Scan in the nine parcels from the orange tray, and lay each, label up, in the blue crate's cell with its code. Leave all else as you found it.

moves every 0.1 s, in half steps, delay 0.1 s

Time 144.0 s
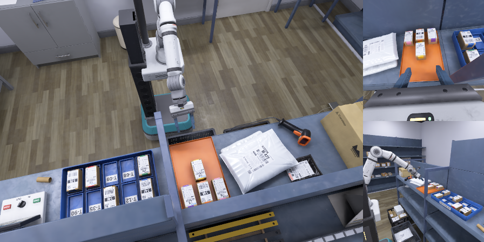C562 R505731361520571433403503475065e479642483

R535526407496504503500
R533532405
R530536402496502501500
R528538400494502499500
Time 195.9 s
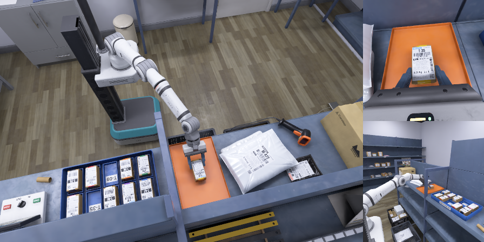C562 R519767328516575436403500476058e453707438

hold
R500500500500500500495
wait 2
R499474504
R496450511
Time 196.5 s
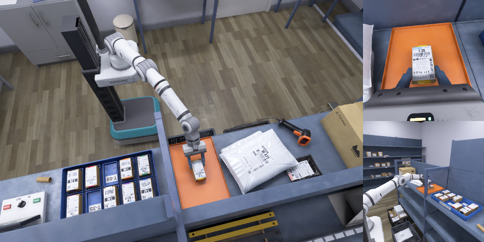C562 R519767328516575436403500476057e453707438

R488434536
R477440567
R470448588
R463460595
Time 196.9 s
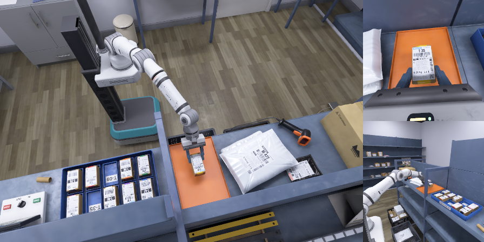C562 R516756335516575436403500476057e450690444

R461472594
R463478593
R460480592
R458482590502498500500
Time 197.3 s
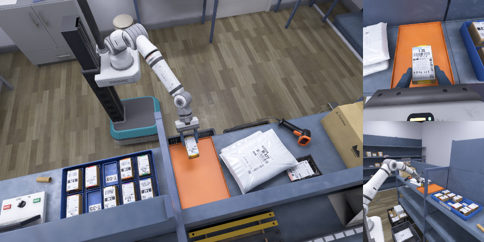C562 R509750356516575436403500475057e444666457

R454482589
R450484587
R447484582
R447486572
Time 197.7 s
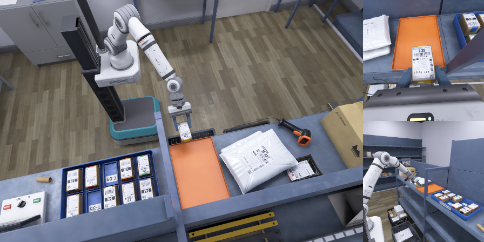C562 R499746375517576437403501474057e435652470

R445486560
R442486552
R434486541502502502500
R426484530
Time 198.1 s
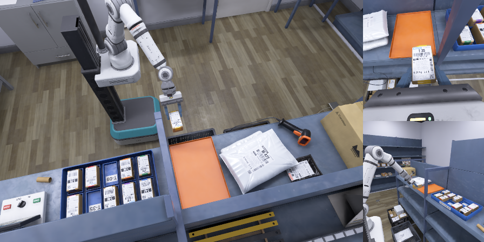C562 R487743389517576437403500474057e426643481

R419484511
R415482498
R414484482500502502500
R416484469
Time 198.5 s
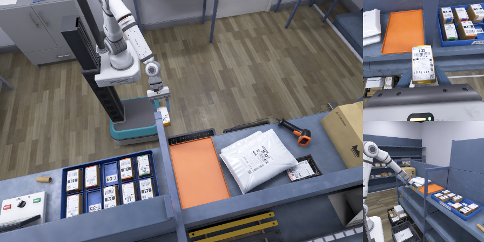C562 R471739392517577438403500475057e415638487

R420486458
R423488452
R426488443498502502500
R426490435
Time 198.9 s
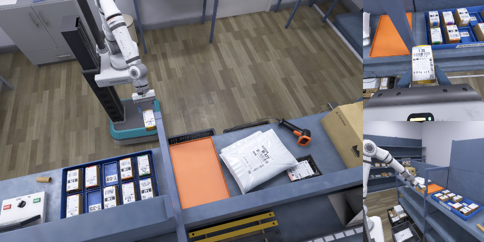C562 R454737384516577438403500475057e409636487

R427494425498502500500
R429496414
R434500408
R436502405
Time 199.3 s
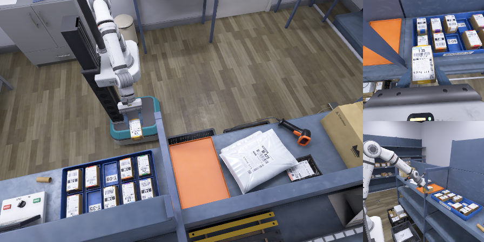C562 R438736369515577438403500477057e405638479

R438506405
R438508405496500501500
R440510405
R442512406
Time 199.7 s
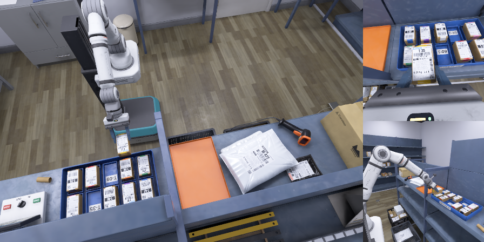C562 R425738349515576437403500477057e402645465

R444514406498500498500
R444516404
R446518404
R448520403
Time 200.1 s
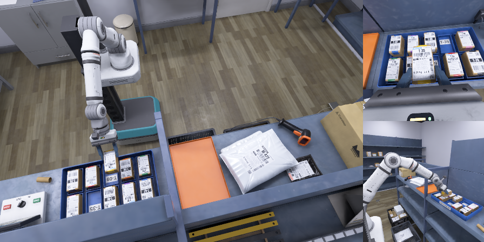C562 R412741328515576437403500477057e398656449

R449520403
R449522403
R449522403
R451522403
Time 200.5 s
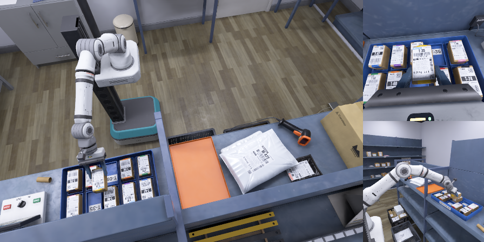C562 R401746307515576437403500477057e393673434

R458520418
R470518438
R482506466
hold
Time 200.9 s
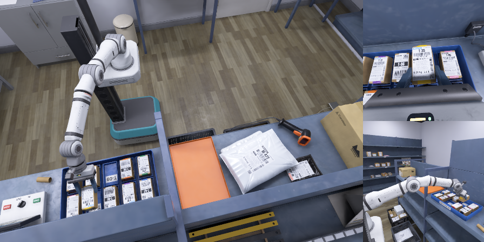C562 R392751290515576437403500477057e388699420

R500494498
hold
hold
hold
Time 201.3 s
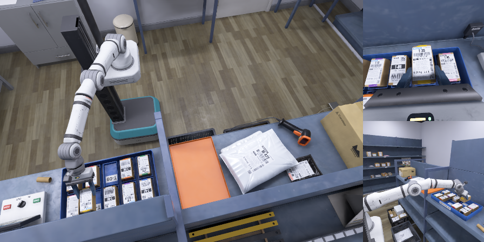C562 R391751289515576436403500477057e388704419

hold
R502496500
R502496502
R502496502
hold
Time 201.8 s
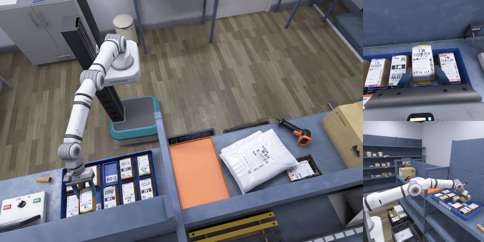C562 R391751289515576436403500477057e388703419

hold
hold
R500514498
R499532496498502500500
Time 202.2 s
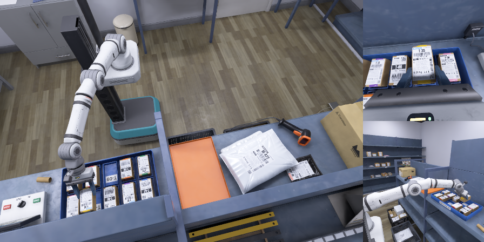C562 R391751289515576436403500477057e388703419

R499548494
R500550498
R500550500
R500544500
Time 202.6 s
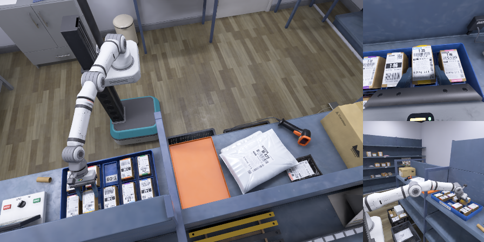C562 R391760288514575436402500478057e388706418

R500532500
R500520500
R500508500
hold
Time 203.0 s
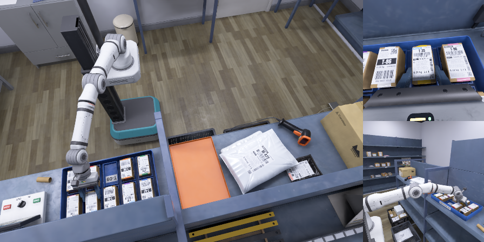C562 R391767288515575436403500478057e388709418

hold
R500500500500500500500
hold
hold
hold
R500498500
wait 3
R500500500500500500511
hold
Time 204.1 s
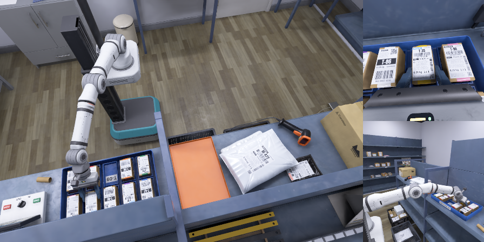C562 R391767288515575435402500478057e388709418

hold
hold
R500496502
R499486508
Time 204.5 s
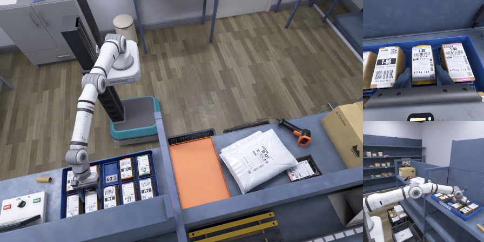C562 R391767288515575436402500478068e388709418

R499470516
R496446527
R498426537
R503416544
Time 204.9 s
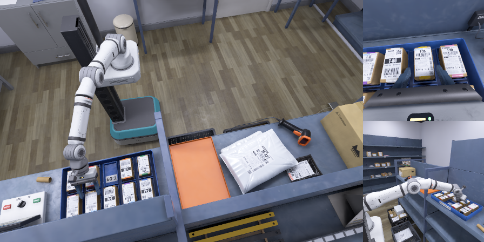C562 R391759292515575435402500478068e388699420

R512418547
R520424547
R521430543
R516446534
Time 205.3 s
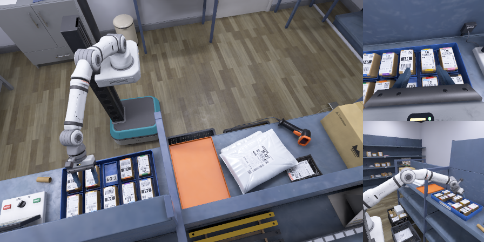C562 R393742301515575435402500478068e389680429

R510464523
R506484509
R502494502
hold
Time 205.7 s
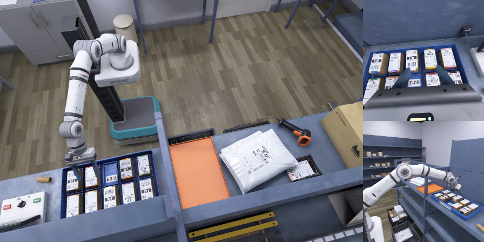C562 R395735306515575435402500478068e390672435

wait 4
R500502500
hold
hold
hold
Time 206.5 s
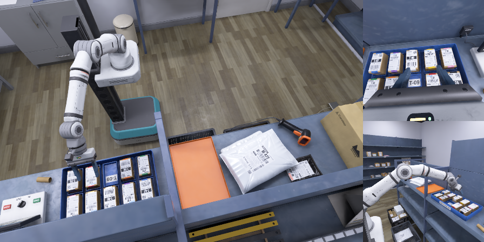C562 R395736305515575436402500478068e390672435

hold
hold
hold
hold
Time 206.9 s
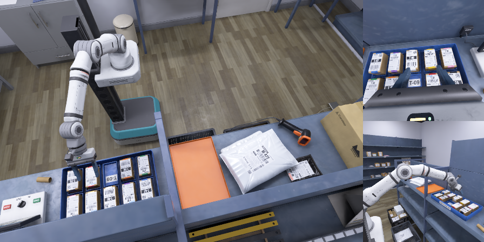C562 R395736305515575436402500478068e390672435

hold
hold
hold
hold
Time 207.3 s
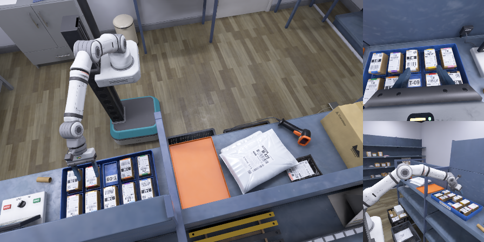C562 R395736305515575436402500478068e390672435

done
